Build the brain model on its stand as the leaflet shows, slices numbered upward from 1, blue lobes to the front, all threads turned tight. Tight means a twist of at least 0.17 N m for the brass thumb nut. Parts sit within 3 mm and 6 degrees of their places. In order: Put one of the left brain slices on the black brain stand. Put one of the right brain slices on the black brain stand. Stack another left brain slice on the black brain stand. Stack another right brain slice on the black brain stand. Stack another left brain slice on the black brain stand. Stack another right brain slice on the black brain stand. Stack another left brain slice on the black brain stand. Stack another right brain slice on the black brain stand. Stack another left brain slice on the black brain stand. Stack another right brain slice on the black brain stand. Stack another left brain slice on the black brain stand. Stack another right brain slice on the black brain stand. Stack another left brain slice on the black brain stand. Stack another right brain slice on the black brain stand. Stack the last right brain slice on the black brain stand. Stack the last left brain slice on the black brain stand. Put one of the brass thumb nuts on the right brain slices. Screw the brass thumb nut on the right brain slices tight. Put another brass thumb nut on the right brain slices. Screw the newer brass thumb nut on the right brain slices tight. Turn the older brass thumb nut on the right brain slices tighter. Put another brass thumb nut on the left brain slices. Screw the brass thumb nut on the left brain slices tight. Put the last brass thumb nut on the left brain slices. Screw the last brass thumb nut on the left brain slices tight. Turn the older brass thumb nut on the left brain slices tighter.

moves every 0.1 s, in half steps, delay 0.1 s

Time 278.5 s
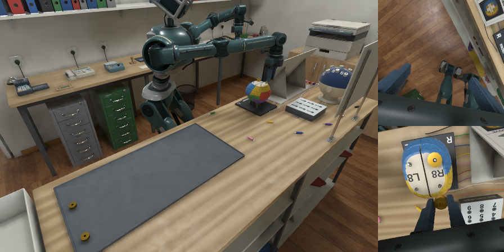C533 R613613538500600500574500567024e539566525 L581590633501600500487500401110e543559694

hold
R498500502
R496502504
R494502506
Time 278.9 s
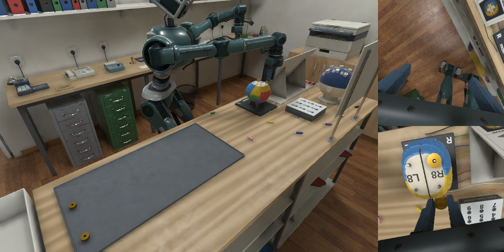C533 R613613538500600500574500567024e539566525 L581590633501600500487500401110e543559694

R492504508
R492504508
R494504508
R494504508
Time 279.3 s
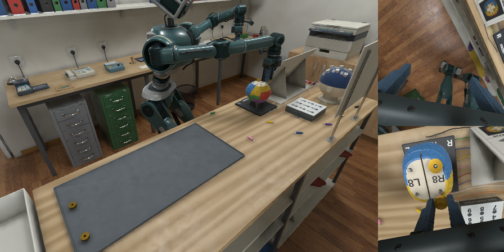C533 R611614540500600499574500567024e539566520 L581590633501600500487500401110e543559694

R494506508
R494506508
R494506506
R494506504
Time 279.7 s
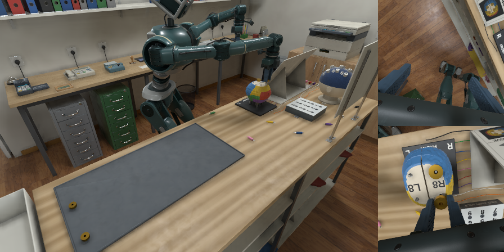C533 R610616541500600500574500567024e539567518 L581590633501600500487500401110e543559694

R498508502
R500510502
R500510502
R500508500
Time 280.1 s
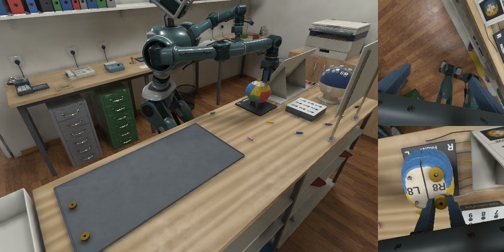C533 R610618542500600499574500567024e539568517 L581590633501600500487500401110e543559694

hold
hold
R500500502500548500500
R500502502500598500500
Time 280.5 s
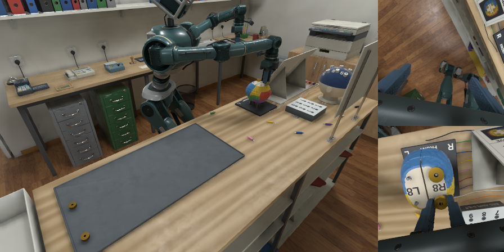C533 R610618542500600499577500564024e539568517 L581590633501600500487500401110e543559694

R500502502500614500500
R500502502500614498500
R500502502500614498500
R500502502500614500500
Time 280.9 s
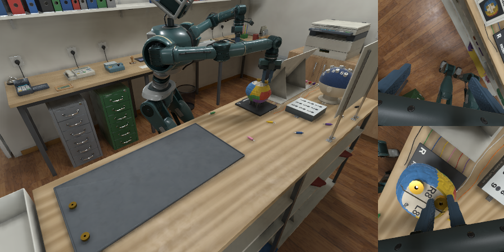C533 R610618542500600500598500482024e539568517 L581590633501600500487500401110e543559694

R500502502500614498500
R500502502500614498500
R500502502500616500500
R500502502500616500500
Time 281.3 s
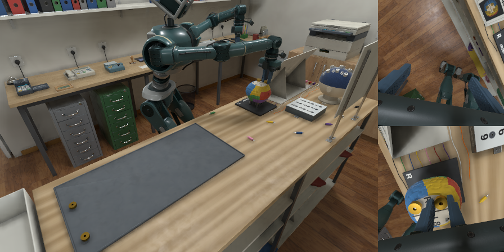C533 R610618542500600500549500413024e539568517 L581590633501600500487500401110e543559694

R500502502500614498500
R500502502500614498500
R500502502500614500500
R500502502500614500500
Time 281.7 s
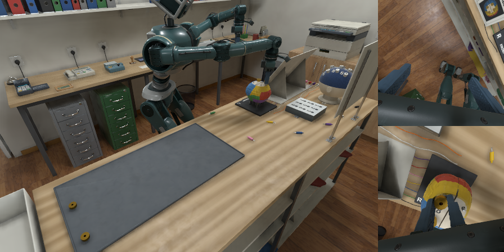C533 R610618542500600500464500407024e539568517 L581590633501600500487500401110e543559694

R500502502500616500500
R500502502500616500500
R500502502500614498500
R500502502500614498500
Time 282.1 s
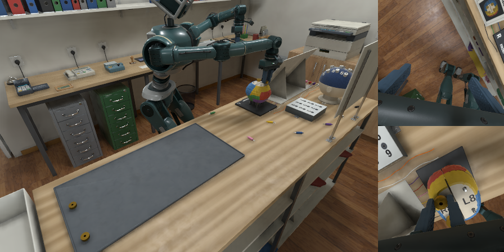C533 R610618542500600500405500469024e539568517 L581590633501600500487500401110e543559694

R500502502500616500500
R500502502502614500500
R500502502500614498500
R500502502500606500500
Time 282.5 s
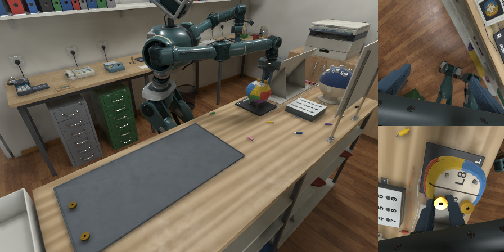C533 R610618542500600500415500553024e539567517 L581590633501600500487500401110e543559694

R500502502500566500500
hold
R500502502500504500500
hold
